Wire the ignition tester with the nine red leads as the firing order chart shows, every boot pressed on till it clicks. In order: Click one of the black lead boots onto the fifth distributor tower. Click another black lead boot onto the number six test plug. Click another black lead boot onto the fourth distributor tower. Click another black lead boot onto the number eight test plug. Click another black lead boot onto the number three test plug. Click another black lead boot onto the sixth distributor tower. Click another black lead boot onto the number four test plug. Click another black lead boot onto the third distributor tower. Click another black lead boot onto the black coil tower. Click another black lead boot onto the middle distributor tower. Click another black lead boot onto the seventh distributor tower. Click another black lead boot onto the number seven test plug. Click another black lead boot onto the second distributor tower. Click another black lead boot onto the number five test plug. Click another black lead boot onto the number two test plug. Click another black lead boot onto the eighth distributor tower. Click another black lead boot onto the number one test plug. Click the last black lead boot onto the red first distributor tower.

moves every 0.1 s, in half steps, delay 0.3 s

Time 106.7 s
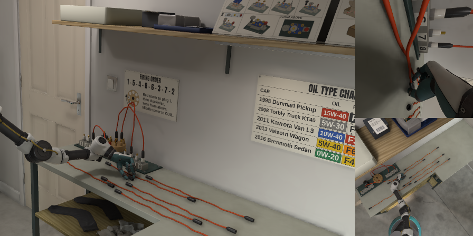C515 R452698704543566438583499556010t514529624i515565626m506544574r490540566l479539559e351658669

Rt501505500i501493500
R497498497t501502499i501494498
Rt501509497i502488496m500500498r500500498l500500499
Rt502515494i503483493m500500497r500500497l500500497
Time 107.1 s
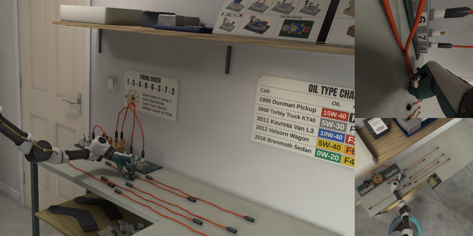C515 R453697704543566438583499556005t515533625i515562626m506544574r490540566l479539559e351658669

R497496497t502518493i503482493
R497492497t502518494m500500497r500500497l501501497
R497484497m500500497r500500497
R498478500t501512497i502488496m500500497l501501498
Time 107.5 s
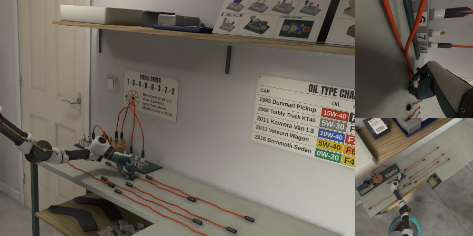C515 R453697704543566438583499556003t515534624i516559626m506544572r490540564l479539557e351658669

R498476500t500508498i501492498m500500497r500500497l500500498
R496484499m500500497l500500498
Rt501509498m500500497r500501497l500500498
Rm500500497l500501498
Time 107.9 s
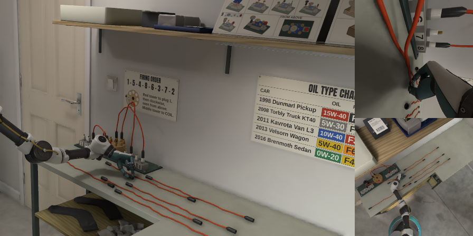C515 R452695704543566438583499556003t515533624i516559626m506544569r490540561l479540555e351658668

hold
R498494500
Rm500500499r499502499
hold
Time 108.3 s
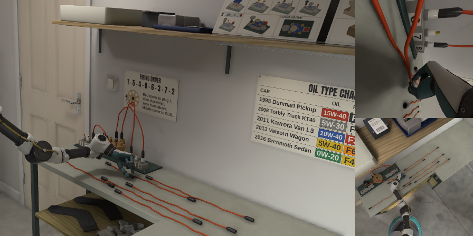C515 R452694704543566438583499556004t515533625i516559626m506545565r490541557l479541552e351658668

R498494500
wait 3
R499480498504502501500t501513495i502487495
R496462499508504502500t501517494i503483494
R493438504517506504500m500500499
R487424511527510507500t502517494i503483494
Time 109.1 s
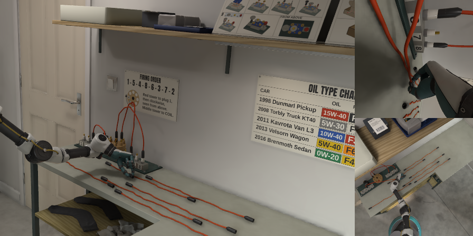C515 R452694704543566438583499556004t515533625i516559626m506545564r490543557l478541552e351658668

R479424519535512507500l500501499
R472434530537514507500
R466448535537514509500
R465456539537514509500
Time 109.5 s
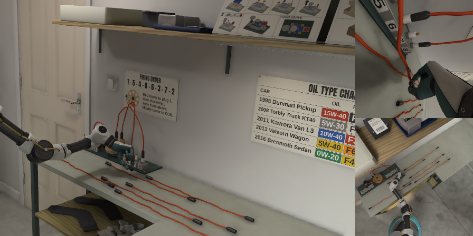C515 R451683706537575446586495552003t515534624i516559626m506545563r490543557l478541552e354657666

R463464538537514509500
R464468536537514509500
R466472535537514509500
R466474535537512509500
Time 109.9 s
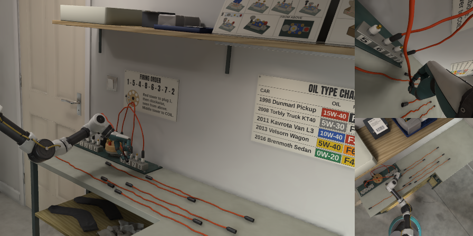C515 R445674713528589464590488541003t515534624i516559626m506545563r490543556l478542551e355655665

R466474535537512509500
R467476533537514507500
R467476533537514507500
R466478535537514509500
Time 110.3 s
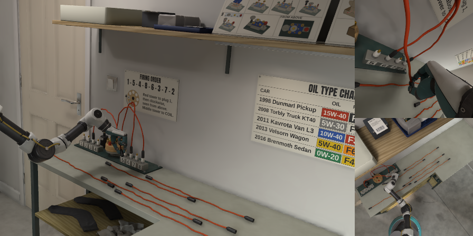C515 R438670722520597486594485529003t515534624i516559626m506545563r490543556l478542551e355655665

R466476535537512509500
R466478535537512509500
R466478535537512509500
R467478539537514509500
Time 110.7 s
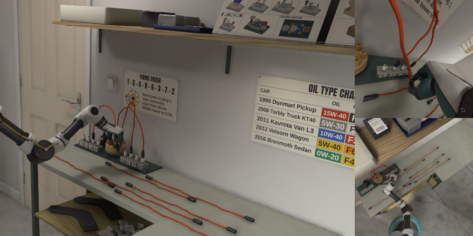C515 R432666729514599509598485516003t515534624i516559626m506545563r490543556l478542551e355656664

R470478544537514509500
R475480549535514507500
R481480557537512507500
R490484563537512507500
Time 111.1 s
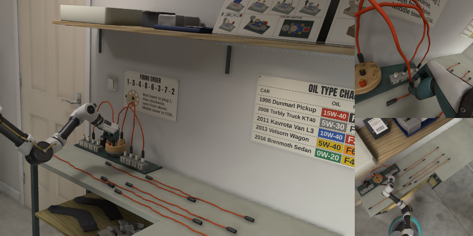C515 R425662738510594533599488504003t515534624i516559626m506545563r490543556l478542551e353658664

R507490570537514509500
R524498576535514509500
R540502587526510505500
R545508592514504502500t502521492i504480491r500500499
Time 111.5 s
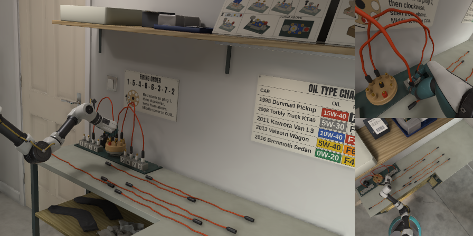C515 R423659750509584554600494493003t515534624i516559626m506545563r490543556l478542551e350659669

R537510588t502524490i504476489
R526510577t503527488i503473487
R513508555t505530487i502470485
R505506536t508533484i504467482
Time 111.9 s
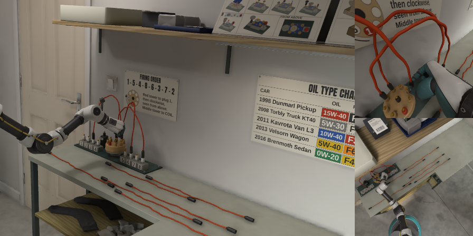C515 R431660768509575566599500487002t515534624i519559626m506545563r490543556l478542551e348653683

R501504521t508532485i505469483
R499500512t507525490i504476489m500501499r500501499
R499498506t505517494i503484494
hold
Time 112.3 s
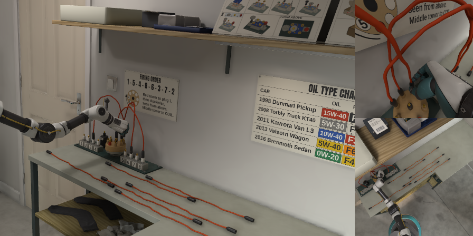C515 R434663779509575566599500487002t513535624i516558625m506545563r490543556l478542551e347643695

hold
hold
hold
R497496497
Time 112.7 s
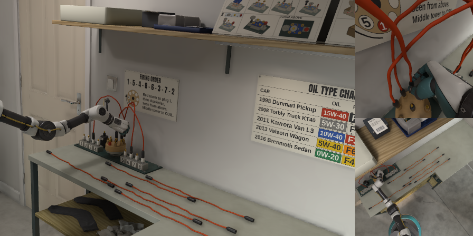C515 R434663781509575566599500487003t516534624i517559626m506546562r490544555l478542551e347641697

hold
R497498495
hold
R497496497
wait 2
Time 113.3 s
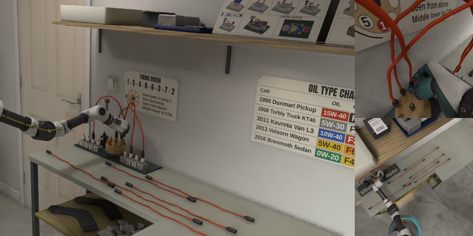C515 R434663780509575566599500487003t516534624i517559626m506546562r490544555l478542551e347642697

hold
hold
hold
R496500501496502499500
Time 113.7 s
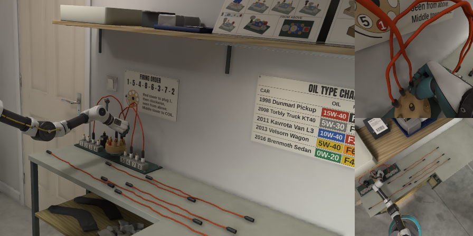C515 R434663780509575566599500487003t516534624i517559626m506546562r490544555l478542551e347642697

R494506500490502499500
R493512502490500498500
R494514500495500497500
R494514500497500495500
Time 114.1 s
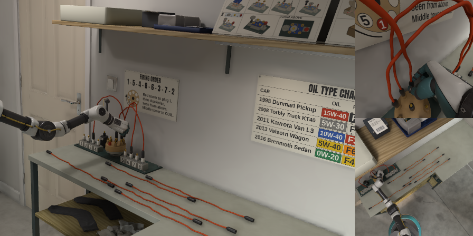C515 R434664780510576564599499486003t516534624i517559626m506546562r490544555l478542551e346642697

R492510498498500493500
R492508498t502519493i502482493r500500501
Rt502522492i503478491
R496502499500500500500t503525490i504474489
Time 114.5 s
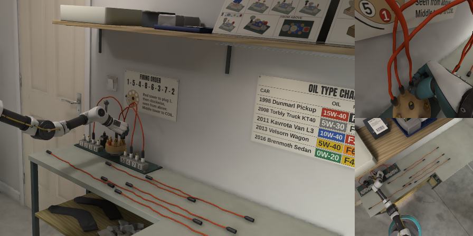C515 R433667781512578561599496486003t517534624i517559626m506546562r490544555l478542551e345641699

R496502499t503529487i504471486
Rt504531485i505468483
Rt505534483i507466481
hold
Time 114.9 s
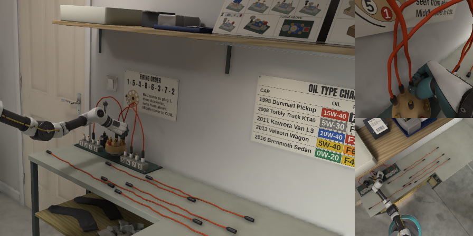C515 R433667781513578561599494486002t516535624i516559626m506546562r490543556l478542551e345642698

hold
R494508499499500498500
R492512498498500493500
R490520498498500491500
R490524499498500491500
R492528500
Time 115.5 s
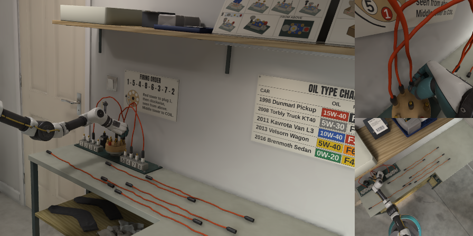C515 R433667781514578561599493486002t516535624i516559626m506546562r490543556l478542551e345642698

R492530500499500498500
hold
R492524500t501532485i507464481
hold
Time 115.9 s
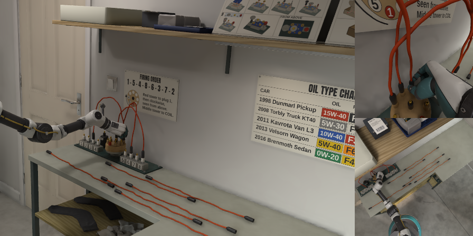C515 R433669781519577561598487486001t518536624i516560626m506546562r490543556l478542551e343645697

hold
hold
R496512499496500507500t500530485i507463480
R496504499498500510500
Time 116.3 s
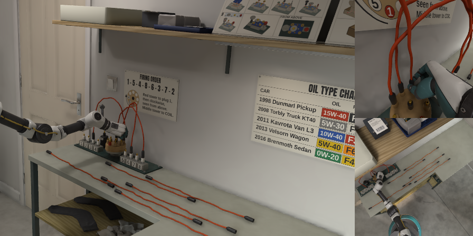C515 R433669780520576561598485486001t519537623i516561626m506546562r490543556l478542551e343645697

R498494500497500512500
R498488500499500510500
R498488500
R497488497
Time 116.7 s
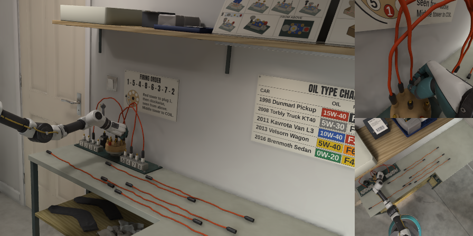C515 R433669781518577561598489486001t518537623i516561626m506546562r490543556l478542551e343644697

Rt500524489i506469485r500500499
Rt500525489
Rt501528487i507465482
R496492499t502532484i508463479
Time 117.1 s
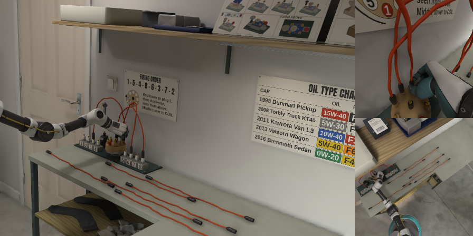C515 R433669781515578560599492486001t517537624i516560626m506546562r490543556l478542551e344643698

R498496500
Rt501517493i504480492
Rt501500500i500501500
Rt500498500i499503500
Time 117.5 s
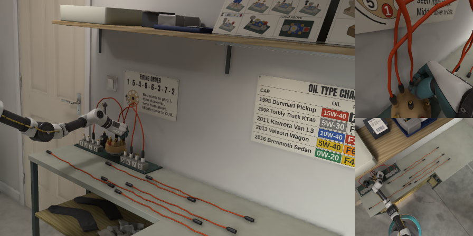C515 R433669781515578561599492486002t516536624i516560626m506545562r490543556l478542551e344643698

Rt500497500i499504500
Rt500494500i499506500m500500502r500499502l500499501
R497498497t499493500i499504500m500497504r500496504l501497503
Rt499496500m500499505r500499505l500498504
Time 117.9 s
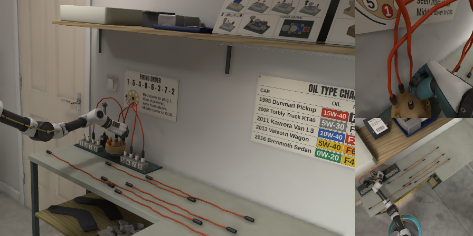C515 R433669781515578561599492486006t516533624i516562626m506545562r490543556l478542551e344643698

Rm500499507r500499503l501499506
R497496497i500499499m500500505r500501505l501499505
R496494493
R495488486m500500502l500500502
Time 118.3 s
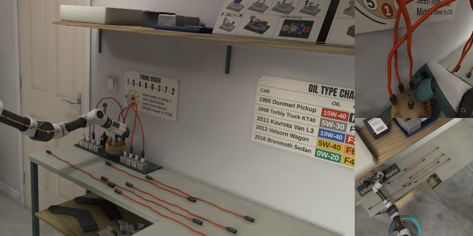C515 R433669781515578561599492486013t515527624i515567626m507544566r490541560l478540554e344643698

R493484480m500500502r500500502
R488476466m500500502l500500501
R480470449m500500502r500499501
R470468432t500499500i500501500m500500502r500499501
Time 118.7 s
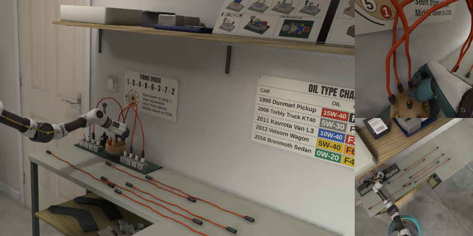C515 R433668779515578561599492486012t515527624i515566625m507543571r490541564l479539559e344644697

R459470417500498502500
R454478414500490502500
R456486421498476501500
R464496433498466501500
